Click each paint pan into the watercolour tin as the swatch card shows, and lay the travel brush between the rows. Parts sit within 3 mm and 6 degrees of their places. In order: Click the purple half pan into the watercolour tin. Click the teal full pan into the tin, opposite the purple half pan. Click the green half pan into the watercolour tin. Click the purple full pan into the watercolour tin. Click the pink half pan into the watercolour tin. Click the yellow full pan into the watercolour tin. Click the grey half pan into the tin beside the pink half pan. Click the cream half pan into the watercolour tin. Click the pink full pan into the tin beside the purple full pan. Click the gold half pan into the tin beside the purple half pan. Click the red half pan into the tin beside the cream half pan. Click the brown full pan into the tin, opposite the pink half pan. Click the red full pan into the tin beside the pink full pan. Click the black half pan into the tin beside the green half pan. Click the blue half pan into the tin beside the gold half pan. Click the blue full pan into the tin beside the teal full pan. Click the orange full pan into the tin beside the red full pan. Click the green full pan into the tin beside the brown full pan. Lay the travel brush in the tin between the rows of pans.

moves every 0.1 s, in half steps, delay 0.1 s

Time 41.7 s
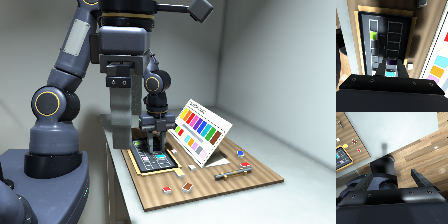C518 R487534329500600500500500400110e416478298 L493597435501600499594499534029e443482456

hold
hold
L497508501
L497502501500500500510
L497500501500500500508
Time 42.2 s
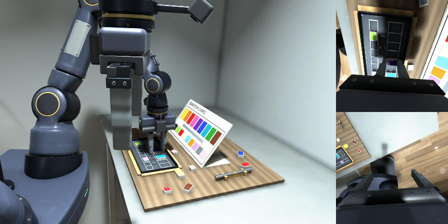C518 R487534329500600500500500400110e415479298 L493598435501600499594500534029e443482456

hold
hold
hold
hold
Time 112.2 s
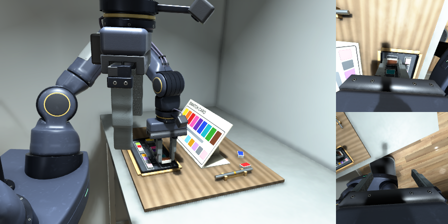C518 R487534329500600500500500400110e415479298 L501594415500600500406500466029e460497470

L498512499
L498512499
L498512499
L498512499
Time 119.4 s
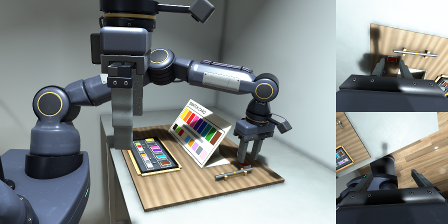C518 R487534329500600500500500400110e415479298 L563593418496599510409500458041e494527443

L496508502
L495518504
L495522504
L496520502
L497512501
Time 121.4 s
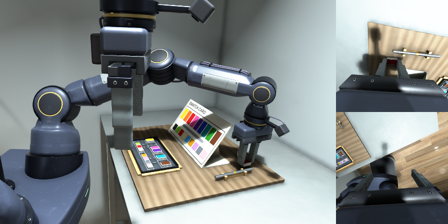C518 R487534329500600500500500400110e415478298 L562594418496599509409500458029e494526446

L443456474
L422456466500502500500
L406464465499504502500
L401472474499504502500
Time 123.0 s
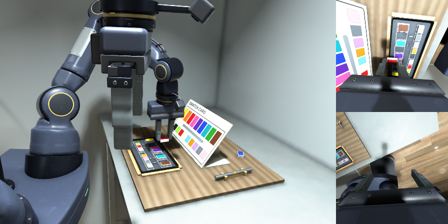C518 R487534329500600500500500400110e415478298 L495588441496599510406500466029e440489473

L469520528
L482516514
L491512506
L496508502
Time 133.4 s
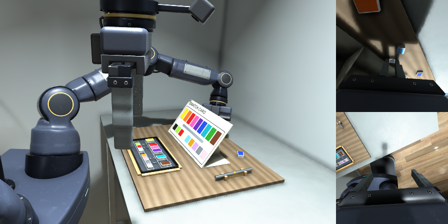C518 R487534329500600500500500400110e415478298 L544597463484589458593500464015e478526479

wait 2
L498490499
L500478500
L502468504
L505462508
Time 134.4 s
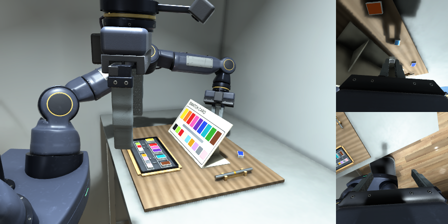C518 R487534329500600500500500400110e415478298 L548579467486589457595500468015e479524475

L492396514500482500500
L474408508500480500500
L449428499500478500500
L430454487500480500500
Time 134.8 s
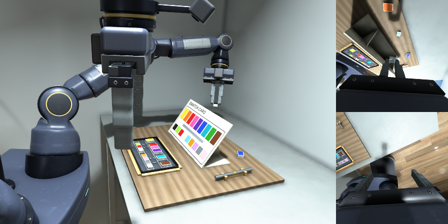C518 R487534329500600500500500400110e415478298 L543560469492589456598500481015e472513476

L409478479500478500500e384414527
L398498475500478500500
L393516471500478500500
L396526471499476502500
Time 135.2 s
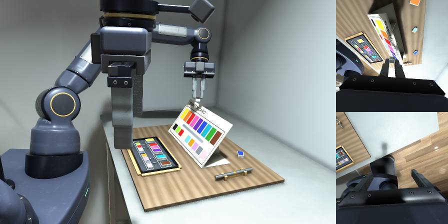C518 R487533329500600500500500400110e415478298 L523559464499589455600499497015e447495478

L396538471499476502500
L401544474500476500500
L407552475500476500500
L407562475500476500500
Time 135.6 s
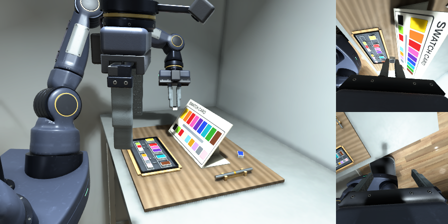C518 R487534329500600500500500400110e416478298 L503568459508589456599499516015e428484470

L409566476499478502500
L412564476499478502500
L418560477500482500500
L421558479500488500500
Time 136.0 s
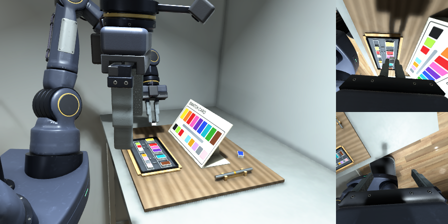C518 R487534329500600500500500400110e416478298 L485582454514589457595500531015e419479462

L440546484500494500500
L456538487
L474528493
L486520496
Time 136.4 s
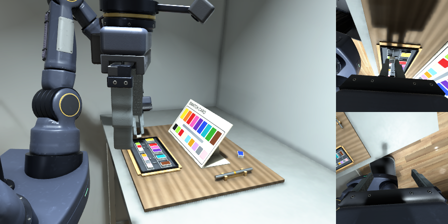C518 R487534329500600500500500400110e416478298 L475591451516589457594500534015e418479460

L494512499
L498506499
L498502499
hold
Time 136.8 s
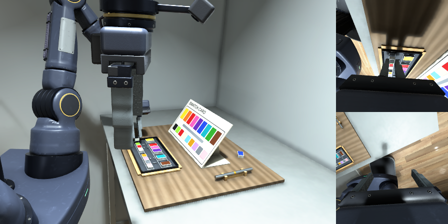C518 R487534329500600500500500400110e416478298 L474593451515589457594500534015e419479462

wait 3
L498504499
L498510499
L498514499
L500512500
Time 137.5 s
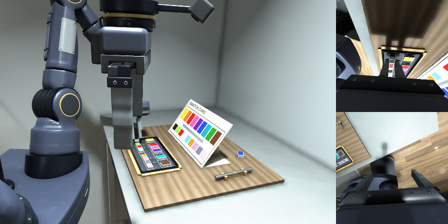C518 R487534329500600500500500400110e416478298 L474594451515589457594500534015e420480463

L498512499
L498512499
L499514497
L499518497
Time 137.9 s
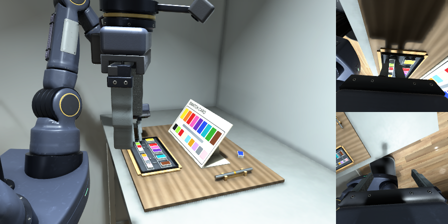C518 R487533329500600500500500400110e416478298 L474596451516589457594500534015e421481465

L500518496
hold
hold
L499508497
L498502499502500501510
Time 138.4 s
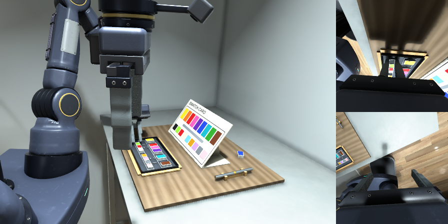C518 R487534329500600500500500400110e416478298 L474597451516589457594500534015e421481465

L498500499502500501508
hold
L498500499
hold
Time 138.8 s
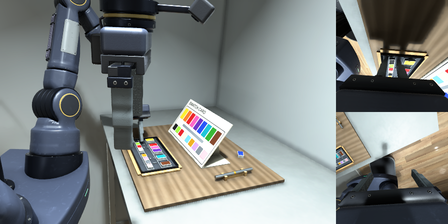C518 R487534329500600500500500400110e416478298 L475597451515589458594500534023e421481465

L500488500
L500478500500500500504
L506470501
L516466505
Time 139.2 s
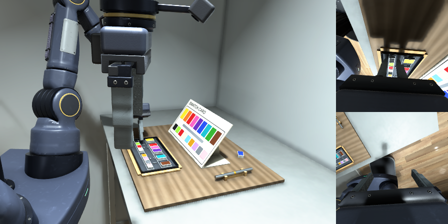C518 R487533329500600500500500400110e416478298 L475594451515589458594500534023e419479462

L538456512502502501500
L556446516503506502500
L574442520506514501500
L584442524509520501500
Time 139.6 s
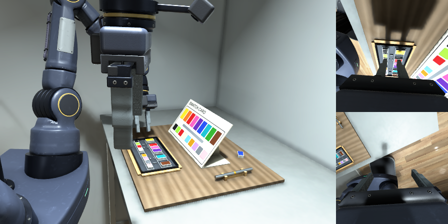C518 R487534329500600500500500400110e416478298 L484584454513590459595500531027e421480463

L590440525511522502500e544526544
L590444525512522503500
L592444526513524501500
L594444523512526500500
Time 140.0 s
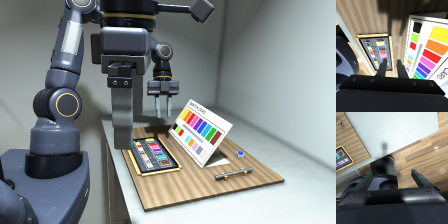C518 R487534329500600500500500400110e415478298 L503572459505594465599501515027e431486471

L596448527512526500500
L598456528514524500500
L601466530515524498500
L603480531514524497500
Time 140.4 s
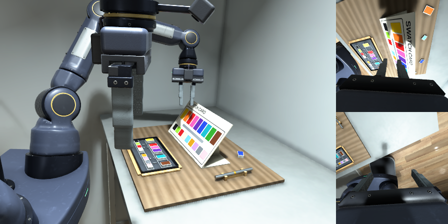C518 R487534329500600500500500400110e415478298 L523562465499596474600501496027e450495476

L600504532513524498500
L592530526511524497500
L579560521512524496500
L559584515513524494500e560562497
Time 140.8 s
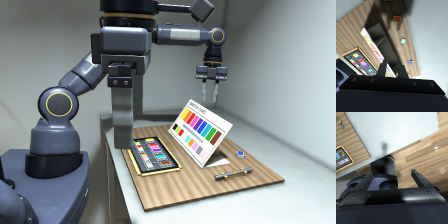C518 R487534329500600500500500400110e415478298 L544565471496598482598501479027e470509473

L539596510512520496500
L526598507508514495500
L515580502505508496500
L506558501
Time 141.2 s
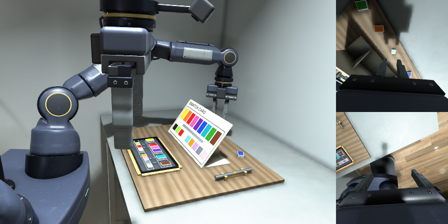C518 R487534329500600500500500400110e415479298 L552585472496599489594500467027e477518474

L500538500
L500524500
L498512499
L498506499
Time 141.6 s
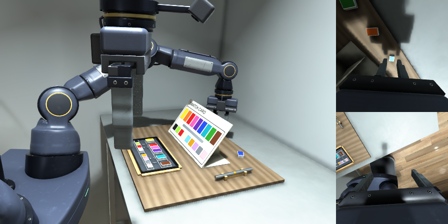C518 R487534329500600500500500400110e415479298 L553593472497599490594500466027e478520474

hold
hold
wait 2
L499498497
hold
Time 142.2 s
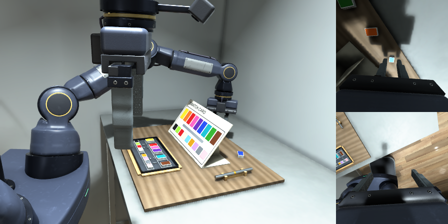C518 R487534329500600500500500400110e415478298 L553593472497599490594500466027e478520474

hold
hold
L498508496
L496516495
L496522495
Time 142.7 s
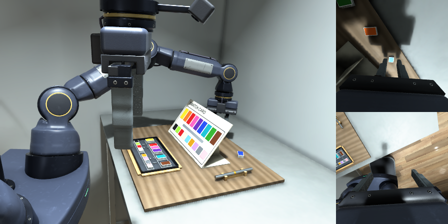C518 R487534329500600500500500400110e415479298 L553595472497599490594500466027e478521475

L497518498
L497512498
hold
hold
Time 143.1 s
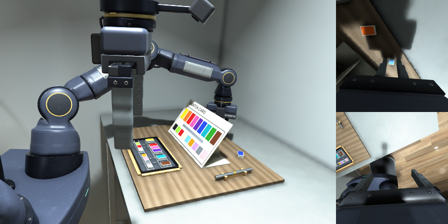C518 R487534329500600500500500400110e415478298 L552598471497599490594500466027e478521475

L498496499500500500473
L498498499
hold
hold
hold
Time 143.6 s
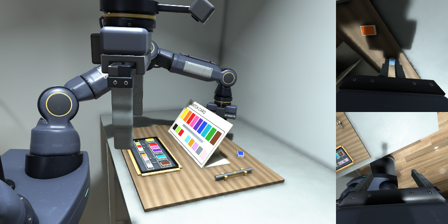C518 R487534329500600500500500400110e415478298 L552598471497599490594500466015e478521475

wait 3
L498488499
L498476499
L499458497
L497442493
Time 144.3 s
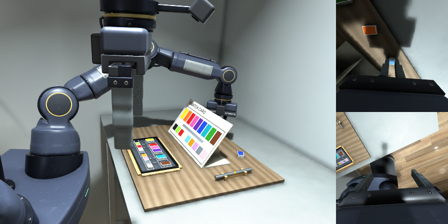C518 R487534329500600500500500400110e415479298 L552594471497599490594500466015e478520474

L493420489500494500500
L484404483500488500500
L474394477500484500500e470452491
L464396471500480500500
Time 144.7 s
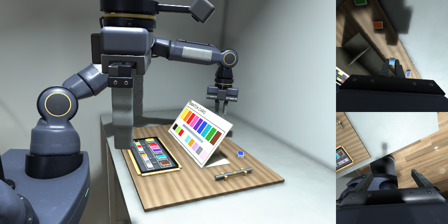C518 R487534329500600500500500400110e415478298 L550575468497599490596500473015e473511472

L450410467500476500500
L435424460499476502500
L420456455499476502500
L408488450499476502500
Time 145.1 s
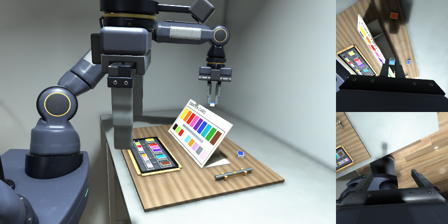C518 R487534329500600500500500400110e415478298 L537560460499599490599500490015e459497470

L404518450500476500500
L403534452500476500500
L406544454499476502500
L407550452499476502500
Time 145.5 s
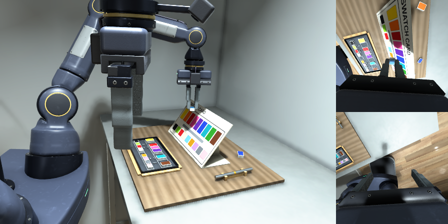C518 R487534329500600500500500400110e415478298 L517566450501599490600500508015e442487468

L412552452500476500500
L414554453500476500500
L412556455500478500500
L414556456500480500500
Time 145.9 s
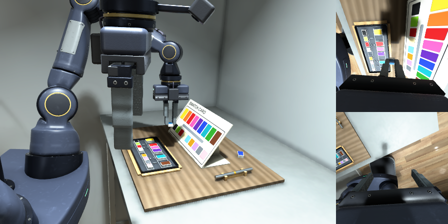C518 R487534329500600500500500400110e416478298 L499578440503599490597500525015e431482464

L420554458499484502500
L430550461497488501500
L445542471
L460534480500498500500
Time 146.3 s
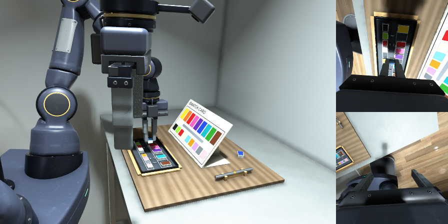C518 R487534329500600500500500400110e416478298 L484589433504599490594500534015e427480462

L479524489
L490516494
L495510497
L498506499
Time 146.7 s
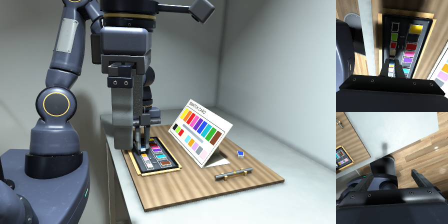C518 R487534329500600500500500400110e416478298 L482593431503599490594500534015e429481462

hold
hold
hold
L500504500
L500510500498498499500e508506510
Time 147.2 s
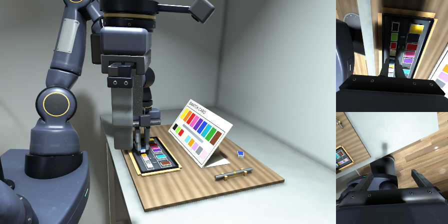C518 R487534329500600500500500400110e416478298 L482594431503599490594500534015e430481463

L498512499e510506511
L497512501
L498512499
L498514499
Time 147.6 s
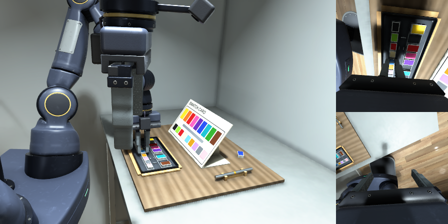C518 R487534329500600500500500400110e416478298 L482597431504599489594500535015e433482464

L498514499
L498520499
L498522499
hold
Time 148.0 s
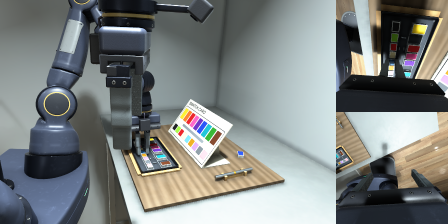C518 R487534329500600500500500400110e416478298 L482598431504599490594500535015e434482464

L500500500
hold
hold
hold
hold
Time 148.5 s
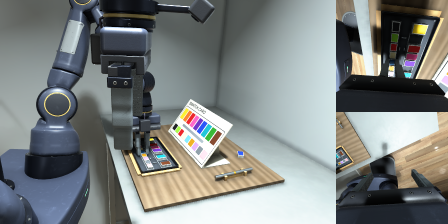C518 R487534329500600500500500400110e416478298 L482598431504599490594500534015e434482464

L500500500500500500510
L500500500500500500508
hold
hold
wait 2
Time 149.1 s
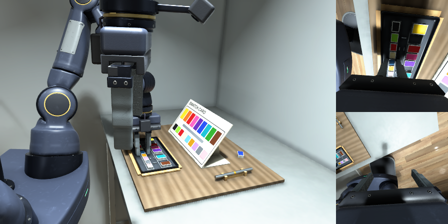C518 R487534329500600500500500400110e416478298 L482598431503599490594500534023e434482464

L498496499
L498488499
L500478500499500497500
L506470501
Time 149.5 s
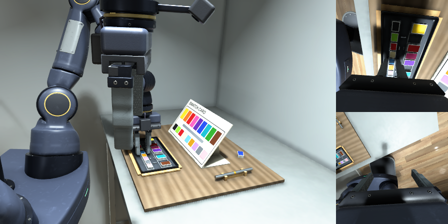C518 R487534329500600500500500400110e416478298 L482596431504599490594500534023e432482464

L517464503500502500518
L539454505500510500500
L560446509500522500500
L575442511500540500500
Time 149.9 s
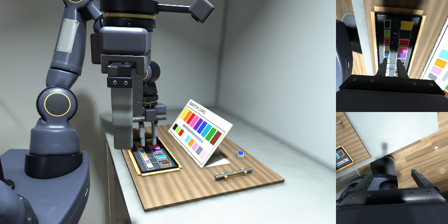C518 R487534329500600500500500400110e416478298 L490586432504599489596499527041e430481463

L589442513500558500500
L593444513500570500500
L596446512500574500500
L596446512501576498500e579540521
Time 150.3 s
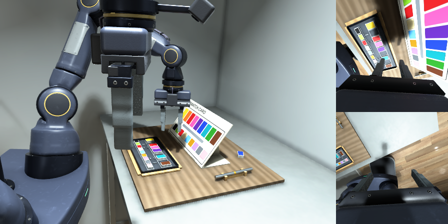C518 R487534329500600500500500400110e415478298 L509575435498599489598500481041e443486467

L598446513501576498500e584546517
L595450514501574498500e587550504
L599456512501576498500e592556491
L605466513501578498500
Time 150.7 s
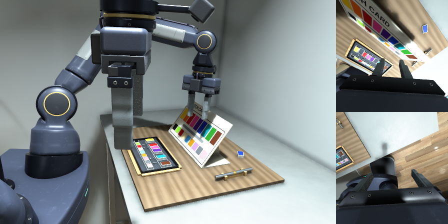C518 R487534329500600500500500400110e415478298 L530564437493599491573500432041e461497468

L606480514501576498500
L602508509501574498500
L594536504501574498500
L580566500501576498500
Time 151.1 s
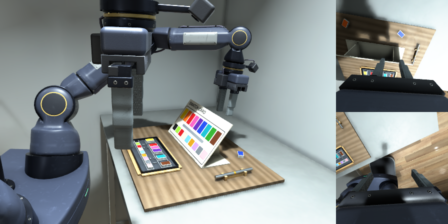C518 R487534329500600500500500400110e415478298 L552565439489599496527499404041e482512459

L564586495501572498500
L547594492501558498500
L536590492502540497500
L523570493502522497500
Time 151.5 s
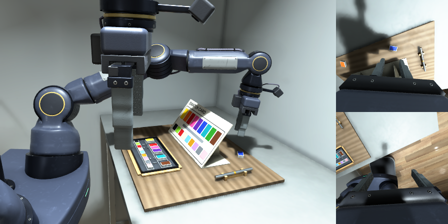C518 R487534329500600500500500400110e415478298 L563584438488599501485499401041e492526451

L515552495501510498500
L509534496
L504522498
L500512500
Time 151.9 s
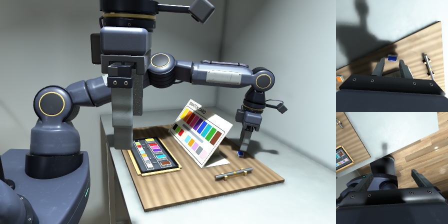C518 R487534329500600500500500400110e415478298 L565592437489599502481500402041e495531450

L497506501
hold
L498498499
hold
hold
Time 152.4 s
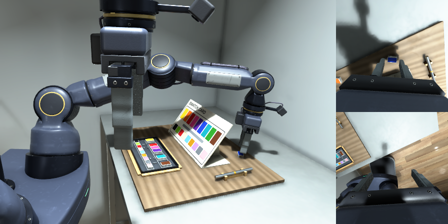C518 R487534329500600500500500400110e415478298 L565593437489599502481500402041e495532450

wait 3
L496500502
hold
hold
L498498499
